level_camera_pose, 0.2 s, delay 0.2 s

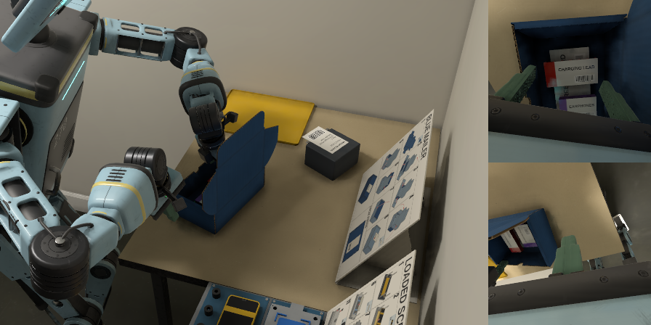R -174 989 1005, 17 96 23, -55 29 -78, 0. L -61 1047 1243, 18 96 20, 62 5 -78, 99. Base. Camera 1131, 0 64 77, 100 0 0
R456747501517596523445529422000 L485762561518596520562505422099 B500500500

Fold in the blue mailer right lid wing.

R462747500519595525445531422000 L487756563527596509522503402037
